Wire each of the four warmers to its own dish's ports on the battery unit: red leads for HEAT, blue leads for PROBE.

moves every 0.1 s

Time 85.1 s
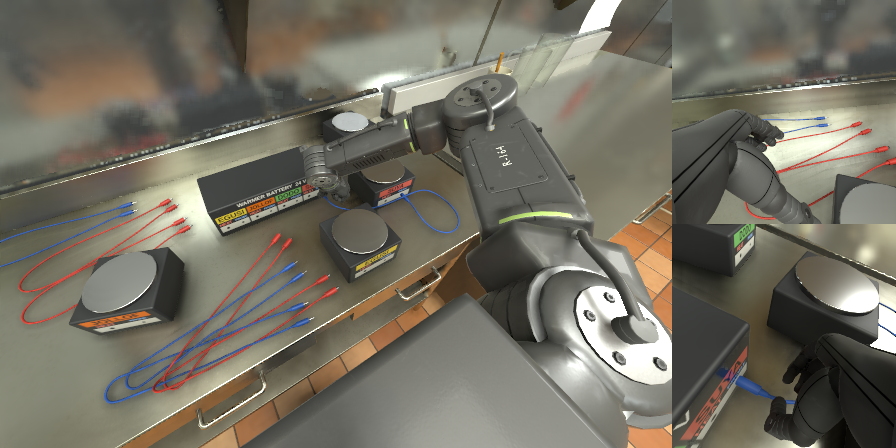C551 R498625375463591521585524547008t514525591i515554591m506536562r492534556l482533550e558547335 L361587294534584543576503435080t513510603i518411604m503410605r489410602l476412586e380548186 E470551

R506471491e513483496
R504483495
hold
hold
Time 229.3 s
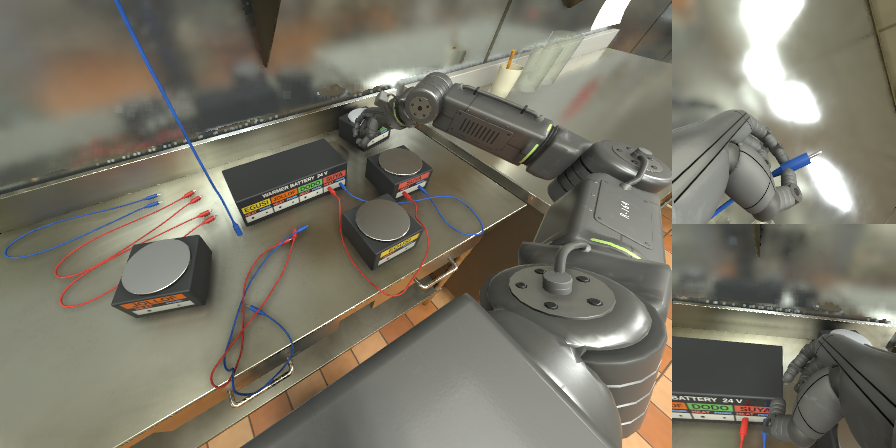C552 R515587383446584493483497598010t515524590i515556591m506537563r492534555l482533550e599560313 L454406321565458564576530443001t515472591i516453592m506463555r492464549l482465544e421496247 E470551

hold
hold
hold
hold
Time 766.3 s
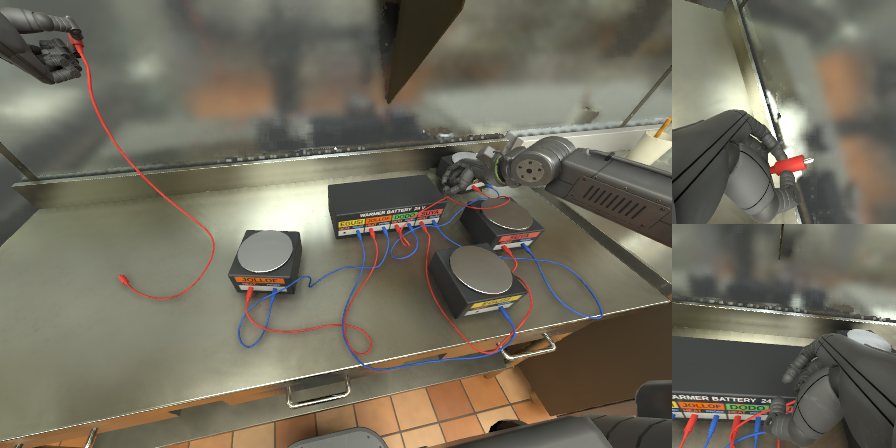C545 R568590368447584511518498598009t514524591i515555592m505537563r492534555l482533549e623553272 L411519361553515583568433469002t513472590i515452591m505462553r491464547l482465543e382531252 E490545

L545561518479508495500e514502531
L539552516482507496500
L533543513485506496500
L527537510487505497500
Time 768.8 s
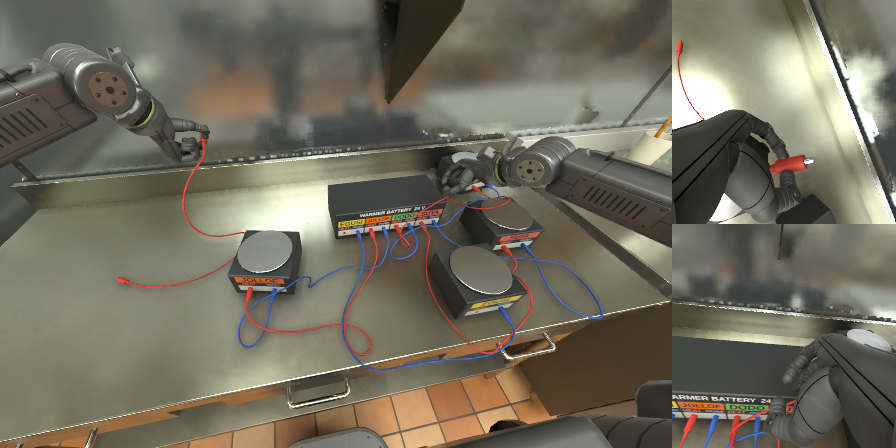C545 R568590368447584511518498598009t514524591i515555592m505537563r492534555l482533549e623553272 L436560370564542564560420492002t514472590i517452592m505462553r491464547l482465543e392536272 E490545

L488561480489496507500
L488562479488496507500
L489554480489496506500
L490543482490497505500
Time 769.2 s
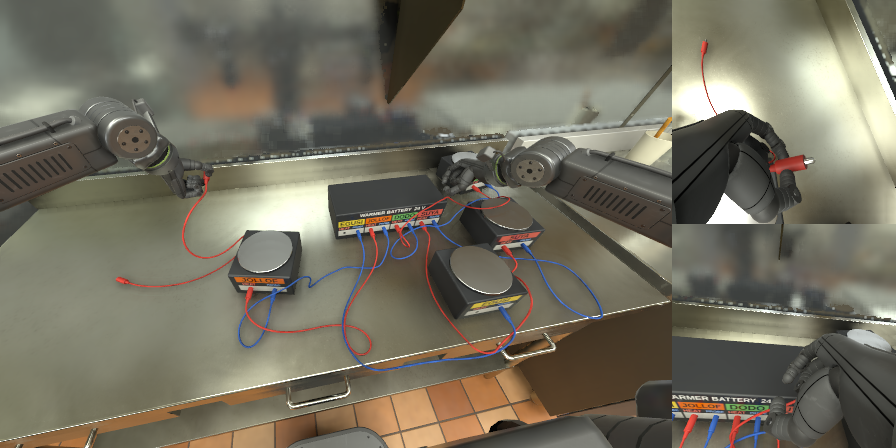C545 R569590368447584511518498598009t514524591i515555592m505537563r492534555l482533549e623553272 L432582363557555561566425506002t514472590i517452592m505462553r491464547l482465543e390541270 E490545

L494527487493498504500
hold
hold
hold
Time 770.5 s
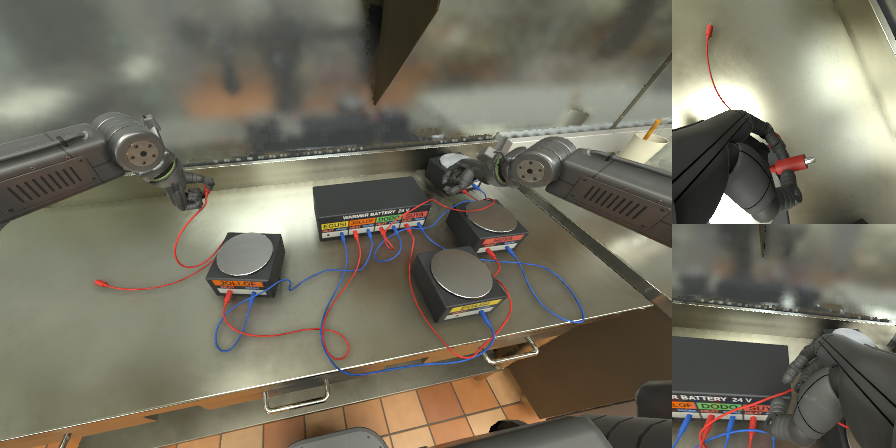C545 R569590368447584511518498598009t514524591i515555592m505537563r492534555l482533549e621553272 L431587361555560558568427510002t515472590i517452592m505462553r491464547l482465543e387542270 E490545

B500448501
B500443500
B500439500
B500436501
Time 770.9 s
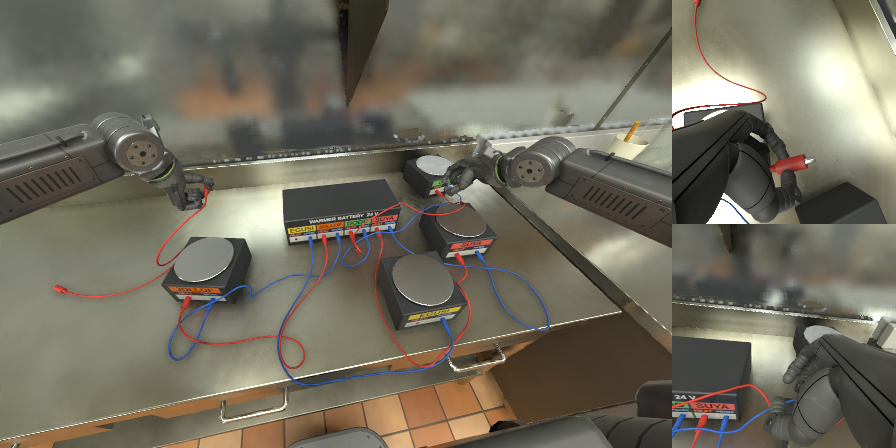C545 R569590368447584511518498598009t514524591i515555592m505537563r492534555l482533549e620553271 L431587361555560558568427510002t515472590i517452592m505462553r491464547l482465543e386542270 E490545

B501436501
B501437500
B500438500
B500441500
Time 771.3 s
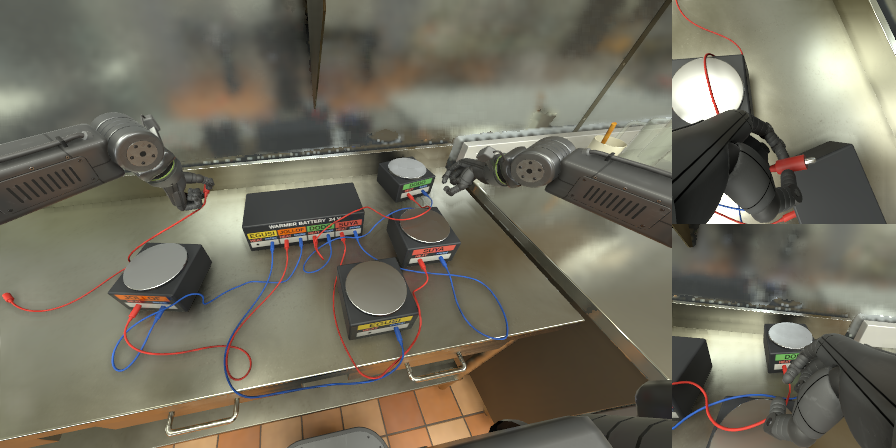C545 R568590368447584511518498598009t514524591i515555592m505537563r492534555l482533549e620552271 L430587361555560558568427510003t515472590i517452592m505462553r491464547l482465543e386542269 E490545

B500446500
B500453500
B500459501
B500467501
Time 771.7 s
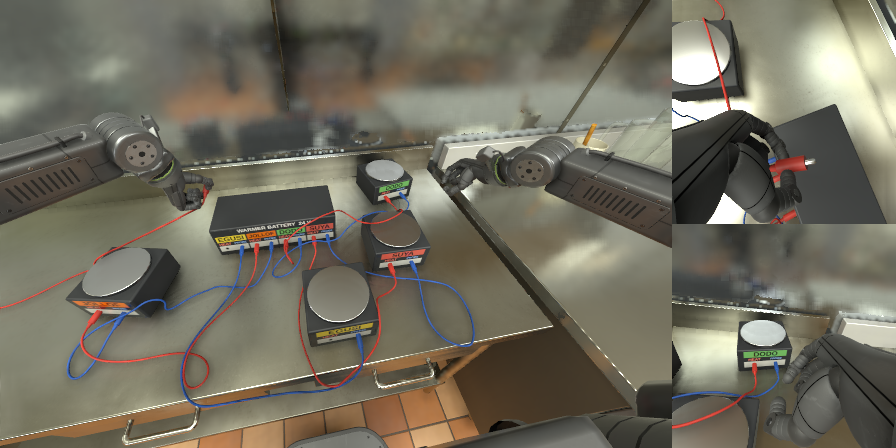C545 R568590368447584511518498598009t514524591i515555592m505537563r492534555l482533549e620552272 L430587361555560558568428510002t514472590i517452592m505462553r491464547l482465543e386542270 E490545

B500475500
B500485500
B500494500
hold
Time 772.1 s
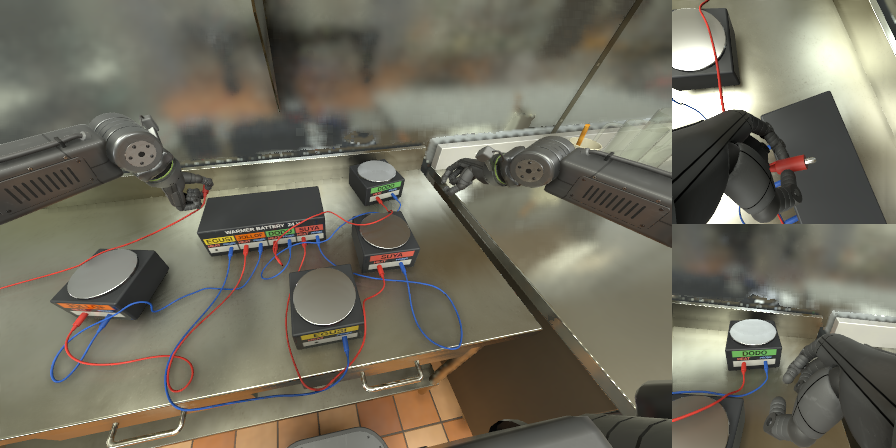C545 R568590368447584511518498598009t514524591i515555592m505537563r492534555l482533549e622552272 L430587361555560558568428510002t515472590i517452592m505462553r491464547l482465543e388542270 E490545

hold
L496509490495498503500
L495518480489496506500
L491525467480494510500e505489503
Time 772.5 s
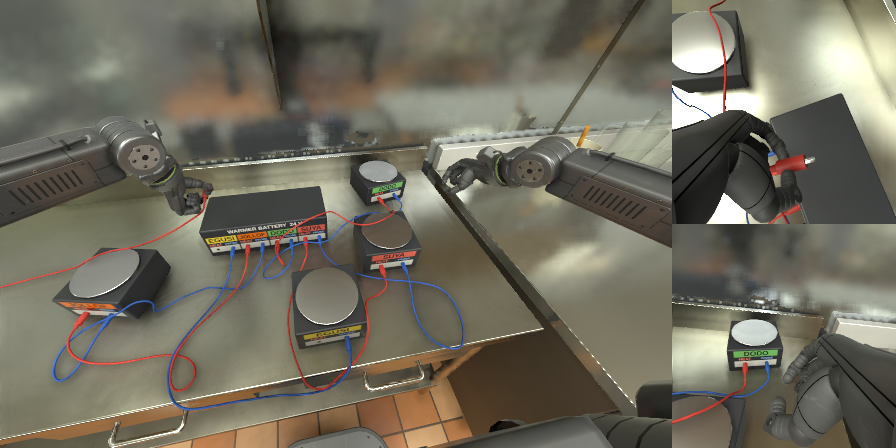C545 R569590368447584511518498598009t514524591i515555592m505537563r492534555l482533549e623553272 L429590357551565556570431516003t515472590i517452592m505462553r491464547l482465543e389542270 E490545

L486530458474492512500e509478504
L485541456473491511500e515474510
L485555460474492510500e518482515
L489568468479493508500e517499519
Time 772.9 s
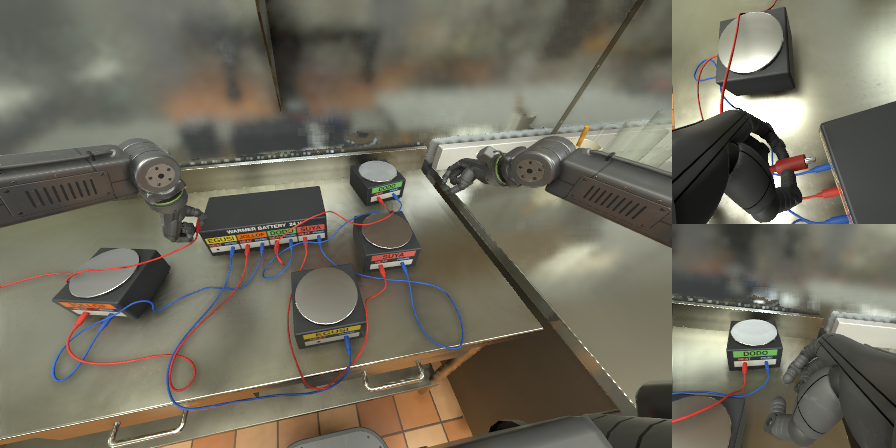C545 R568590368447584512518498598009t514524591i515555592m505537563r492534555l482533549e623553272 L425605345539584539575447539003t515472590i517452592m505462553r491464547l482465543e392536272 E490545

L492575475484495506500
L495574483489497504500
L497568488
L499556493497499501500
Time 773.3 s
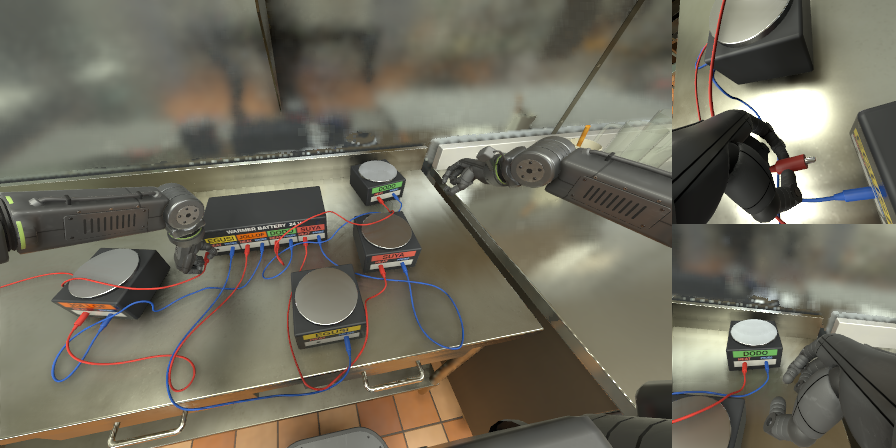C545 R568590368447584511518498598009t514524591i515555592m505537563r492534555l482533549e623552272 L423628339534589529576456548003t515472590i517452592m505462553r491464547l482465543e396543278 E490545

L499543495
L499527497
hold
hold
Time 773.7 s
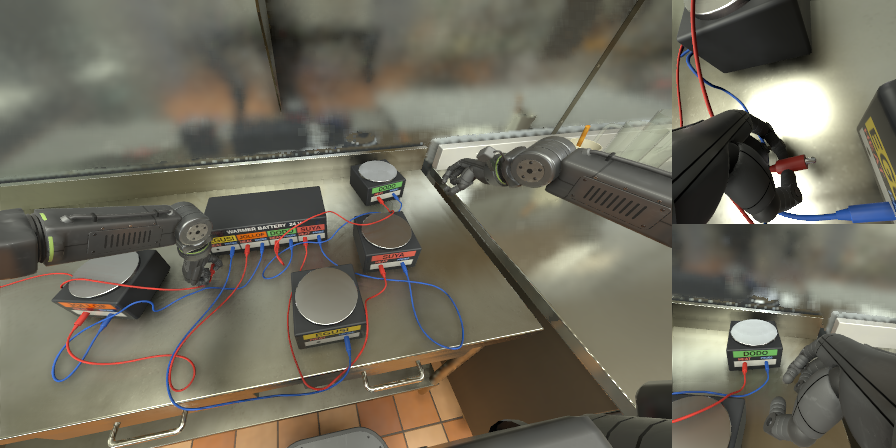C545 R568590368447584511518498598009t514524591i515555592m505537563r492534555l482533549e623553272 L423637339533590529575456549003t515472590i517452592m505462553r491464547l482465543e397549280 E490545

hold
hold
L499499503501500500500
L499499508
L499499512502500500500
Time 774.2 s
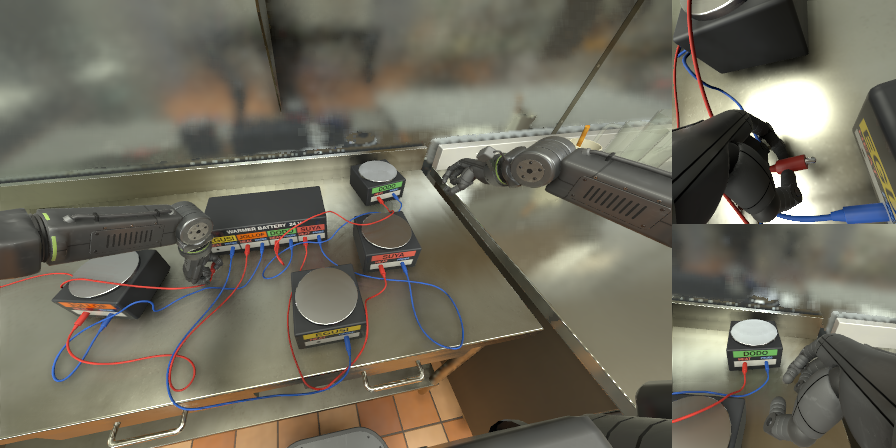C545 R568590368447584511518498598009t514524591i515555592m505537563r492534555l482533549e623553272 L423637340533589530575456548003t515472590i517452592m505462553r491464547l482465543e398549280 E490545

L498499514
L498499514503501501500
L498499514
L498499514503501501500
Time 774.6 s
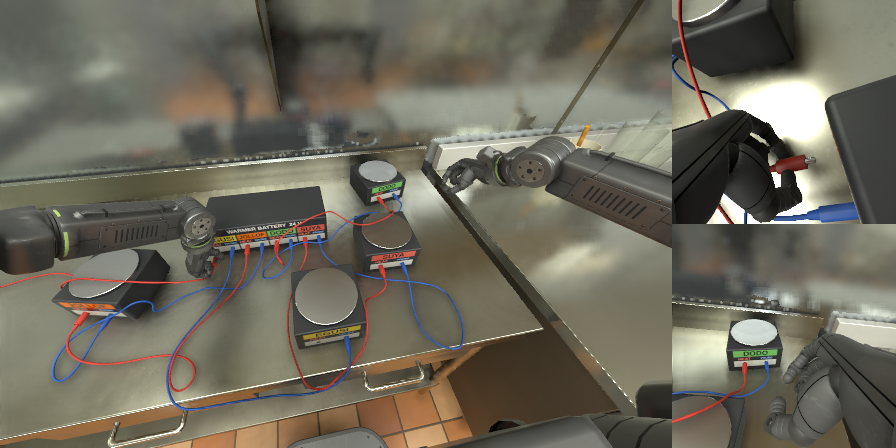C545 R568590368447584511518498598009t514524591i515555592m505537563r492534555l482533549e623553272 L422637345533589531576455547003t515472590i517452592m505462553r491464547l482465543e400550282 E490545

L498499513
L499499509502500500500
hold
L499499501
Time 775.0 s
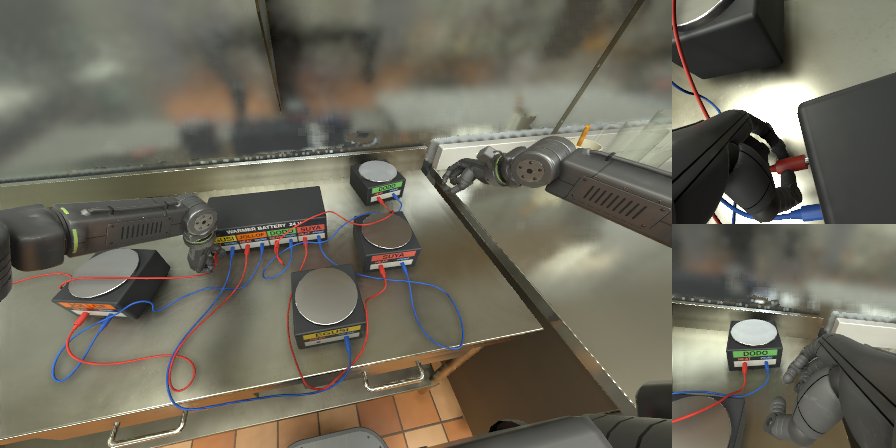C545 R568590368447584511518498598009t514524591i515555592m505537563r492534555l482533549e623553272 L422637348533588533576454546003t515472590i517452592m505462553r491464547l482465543e401551283 E490545

hold
hold
L498500500502500500500t501489495i500510494
L498501500503500500500t501488494i500512493
L498501501i501512493
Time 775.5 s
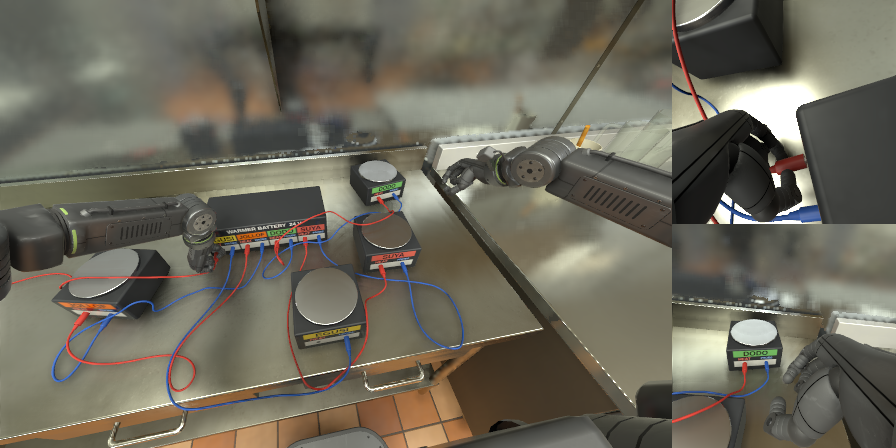C545 R568590368447584511518498598009t514524591i515555592m505537563r492534555l482533549e623553272 L422637349533588534576454545002t515472590i516452592m505462553r491464547l482465543e401551283 E490545

L499501501
L499500503t502488494
L499500503
L499499503
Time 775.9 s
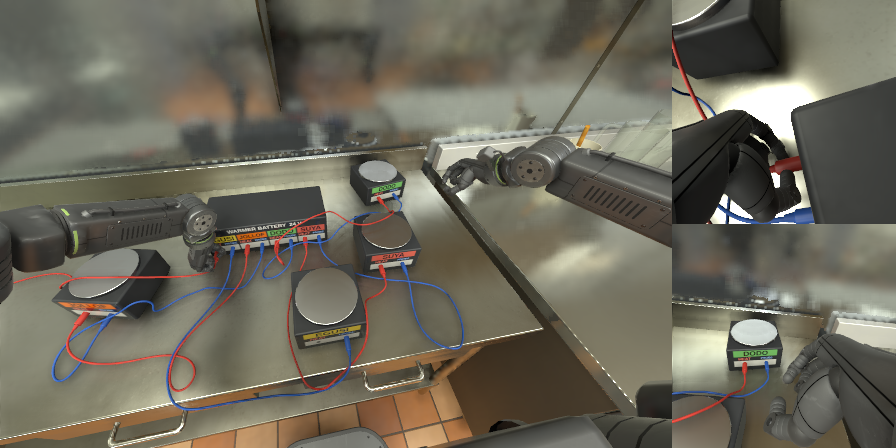C545 R568590368447584511518498598009t514524591i515555592m505537563r492534555l482533549e623553272 L422637350533588535576453545002t514472590i517452592m505462553r491464547l482465543e401552284 E490545

L499499501
hold
hold
L499500501t503482490i502517489
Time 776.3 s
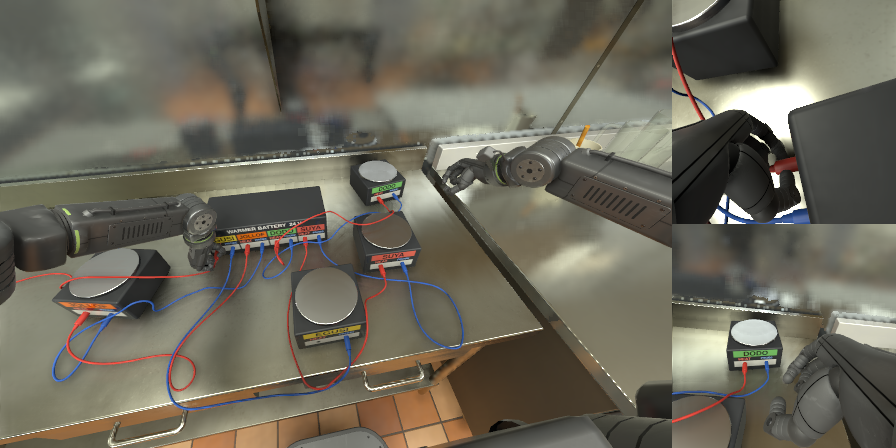C545 R568590368447584511518498598009t514524591i515555592m505537563r492534555l482533549e623553272 L421637350533588535576453545002t514472590i517452592m505462553r491464547l482465543e401552284 E490545

L499500503t504479487i503520485
L499499504
L499499505t505479487i504520485
L499499505
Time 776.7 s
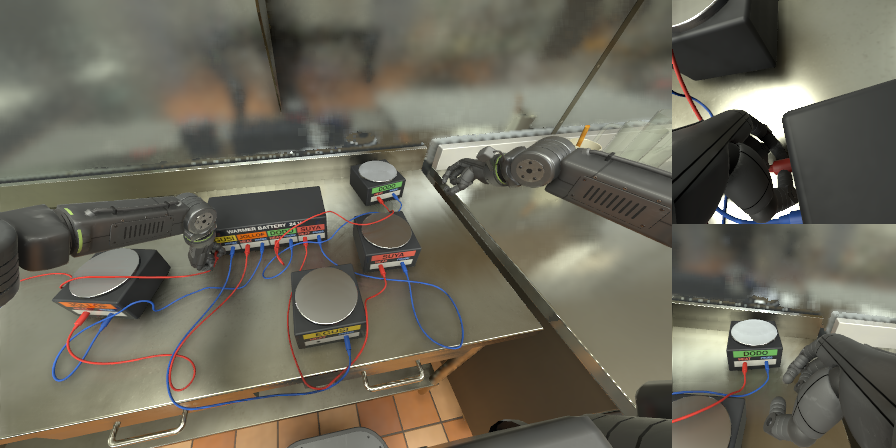C545 R568590368447584511518498598009t514524591i515555592m505537563r492534555l482533549e623553272 L421637351533588535576453545001t512471590i516452591m505462553r491464547l482465543e402553284 E490545

L500499505
L500499505
hold
hold
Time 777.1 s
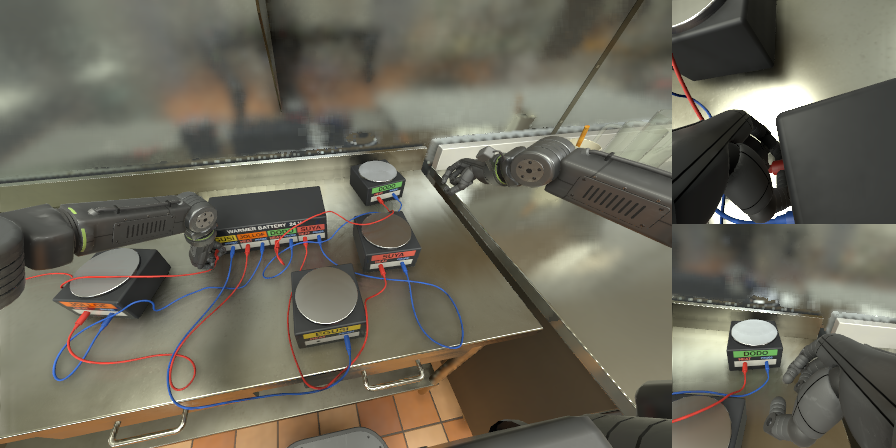C545 R568590368447584512518498598009t514524591i515555592m505537563r492534555l482533549e623553273 L421637352533588535576453545000t511470589i515452591m505462553r491464547l482465543e403553285 E490545

hold
L499499501t506483491i504517489
L499500499t502493497i501507496
Lt500501500i500501500
L499500498t500501500i500499500
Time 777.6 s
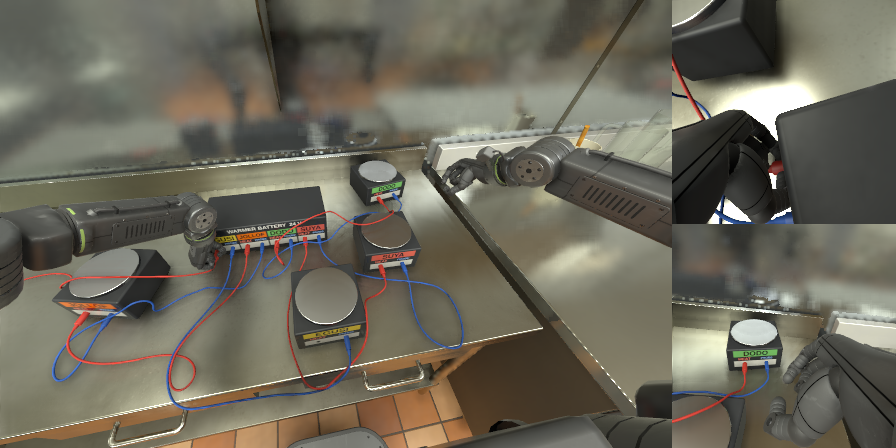C545 R568590368447584511518498598009t514524591i515555592m505537563r492534555l482533549e623553272 L421638352533588535576453545003t510472590i515451592m505462553r491464547l482465543e402553285 E490545

L500499494t500502500
L502499489501501500500t501502499i500498499
L502499488503505501500t501504500i500495499m500500501r500500501l500500501
L501498490507510502500t502505501i499494500m500501504r500500503l500502502e486501488
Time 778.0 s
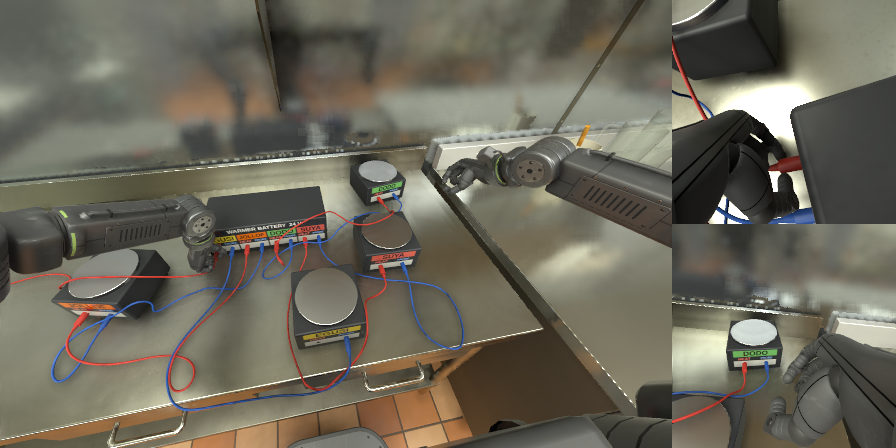C545 R568590368447584511518498598009t514524591i515555592m505537563r492534555l482533549e623552272 L421637349533587536578453542008t511475589i515447591m505462553r491464548l482465543e401552283 E490545

L501498492509513502500t503502501i499496500m500502506r500501504l501503503e482506484
L501498494511515502500m500501506r500502507l500501503e481509483
L501498495511516501500i500501500m500500505r500501507l500500502e482508483
L501498496511515501500t501499500i500501500m500500504r500500506l500500501e483507484
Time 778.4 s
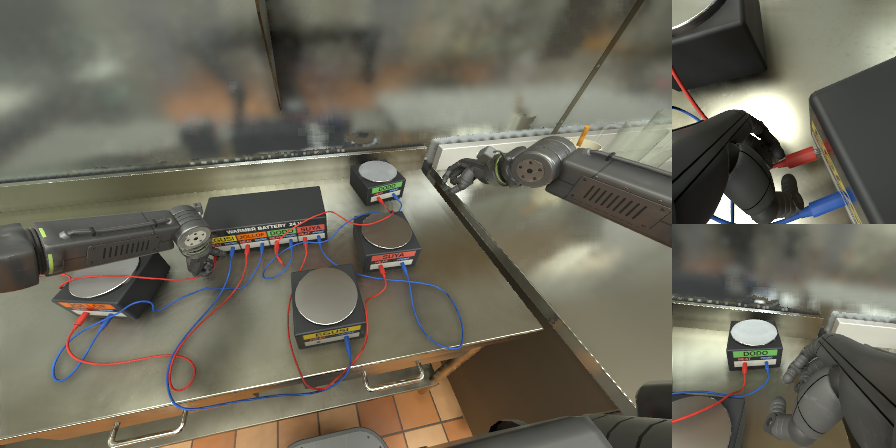C545 R568590368447584511518498598009t514524591i515555592m505537563r492534555l482533549e623553272 L422637348537584539583451526010t514477590i514445591m505464560r491466554l482467547e395554278 E490545

L501498496508511501500r500500505l500500501e488505489
Ll500500501e494503494
Lr501500502l500500501
Lr501500501l501500501
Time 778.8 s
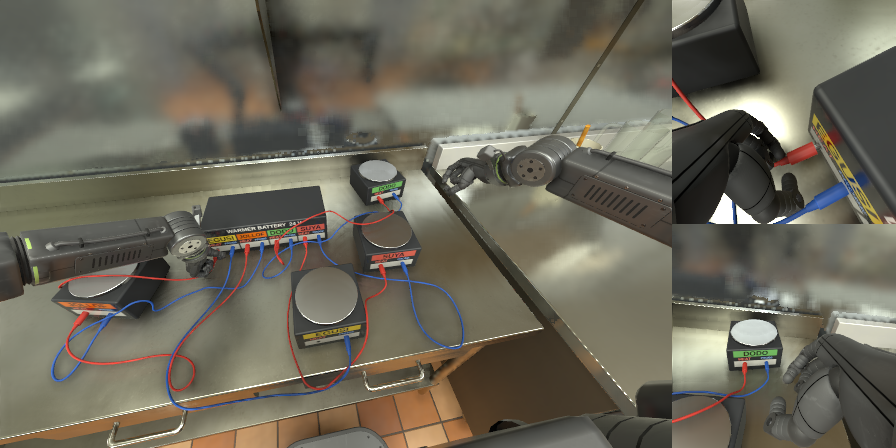C545 R568589368447584511518498598009t514524591i515555592m505537563r492534555l482533549e623552272 L422636348540582541586451514008t514476590i514445591m505464562r492467559l481467548e392554275 E490545

Lr500499500l501500501
Lr500500499l501500502
Lt500498500i500503500r500500498
L498502498t500496500i500505500r500500497
L496504498
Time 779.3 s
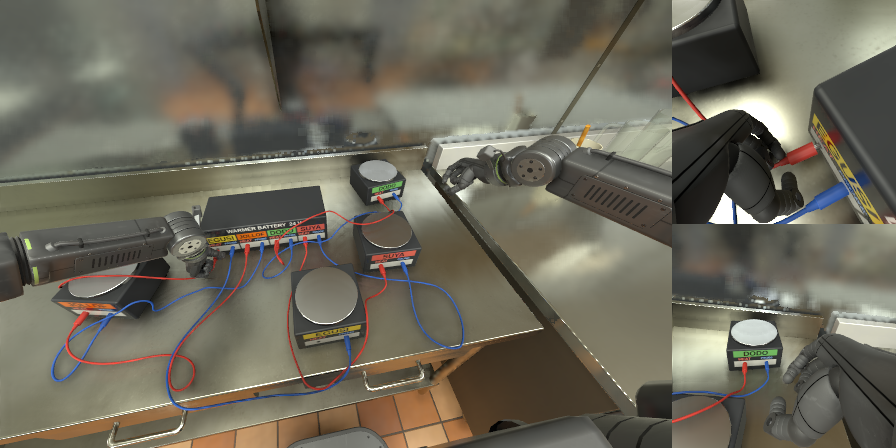C545 R568589368447584511518498598009t514524591i515555592m505537563r492534555l482533549e623552272 L422636348540582541586451514006t514474590i515447592m505464562r492467557l482467550e392554275 E490545

L496504498i500499500
hold
Lt501499500
Lt500502500i500502499
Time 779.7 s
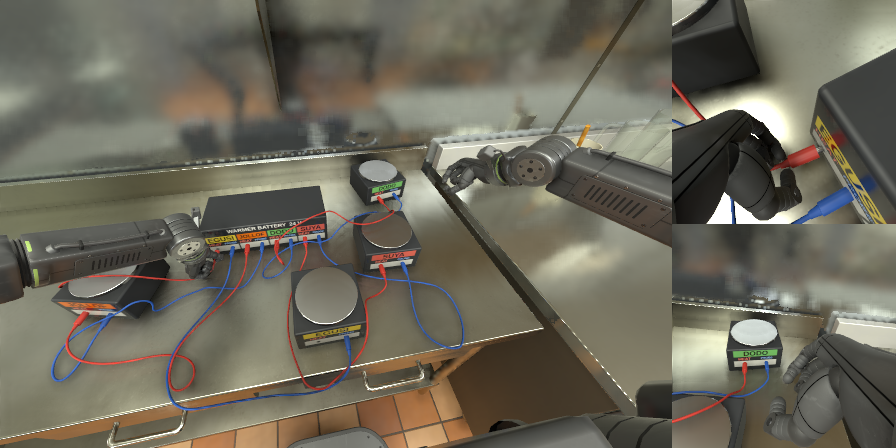C545 R568589368447584511518498598009t514524591i515555592m505537563r492534555l482533549e623552272 L422637347540582541586451514004t514472590i515446592m505464562r492466555l482467550e392555274 E490545

L500500499t501499499i501506498m500500499r500500499l500500499
Lt500497500i501505500m500499500r499500500l500501500
L501498502i500504501
L502495506i500499501m500500501r500500501l500500501
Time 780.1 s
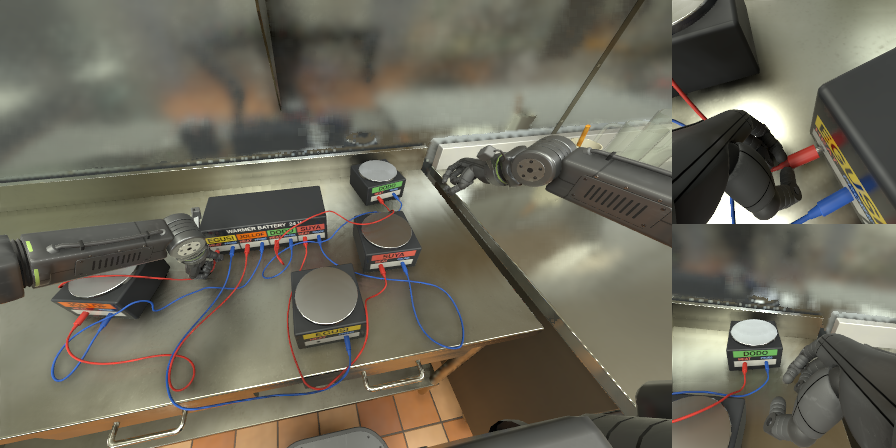C545 R568589368447584511518498598009t514524591i515555592m505537563r492534555l482533549e623552272 L422637348540582541586451514000t515470590i515451592m505463562r491467555l482467550e392555275 E490545

L501495509t500498501
L500497510t500500499i501503498
Lt501496497i502509496m500500498r500499498l500500498
Lt501493495i502512494m500500497r500500497
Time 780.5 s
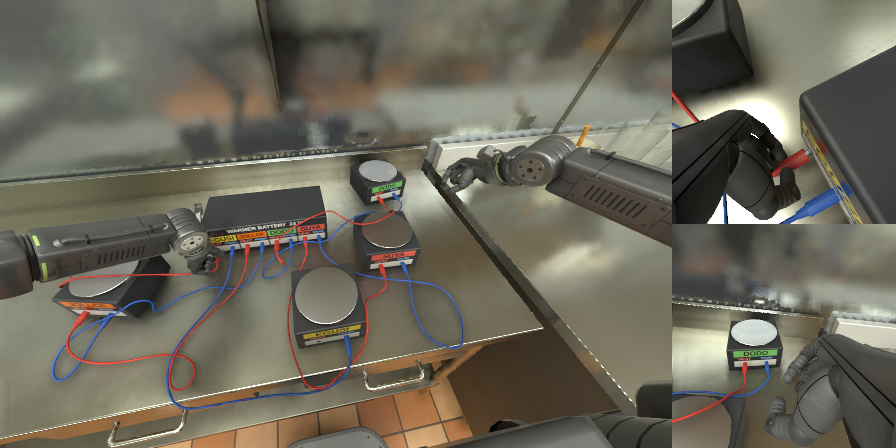C545 R568589368447584511518498598009t514524591i515555592m505537563r492534555l482533549e623552272 L422636350540582541586451514001t514470591i515449592m505464562r492467556l482467550e393555277 E490545

L500499497t501493496i501510495l501500498
L501498493t501492496i501510495m500500497r500500498l501500498
L501498492t502493497i502509496r500500498
Lt501496498i501506497m500500497r500500498l500500498
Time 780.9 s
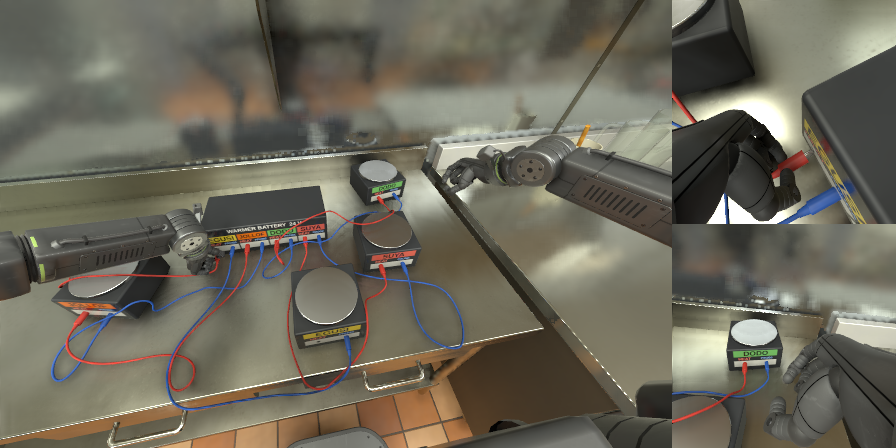C545 R568590368447584511518498598009t514524591i515555592m505537563r492534555l482533549e623552272 L422636350540582542586451514001t514471590i515450592m505463559r492466553l483467547e393555276 E490545

L500499496r500500498l500500498
Lm500500497r500500498
Lt501495498r500500498l500499498
hold
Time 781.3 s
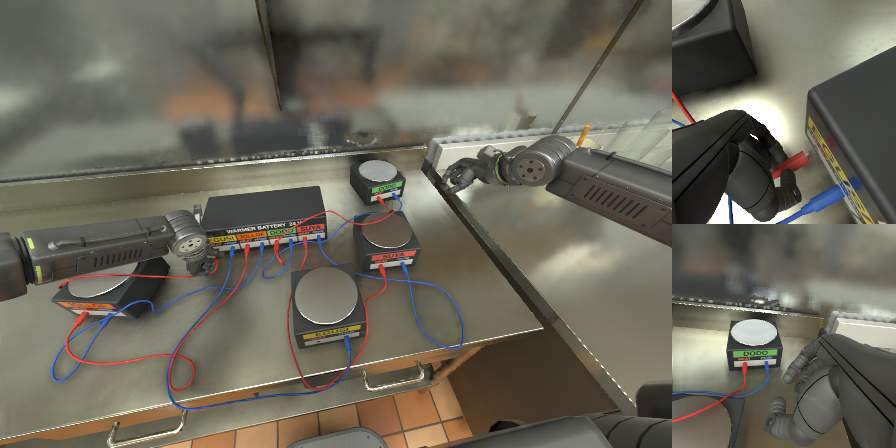C545 R568589368447584511518498598009t514524591i515555592m505537563r492534555l482533549e623552272 L422636349540582542586451514002t514472591i515451592m505463556r492467550l482467545e392555275 E490545

Lm500499498r500499499
L499500504
L498500508
L499500508
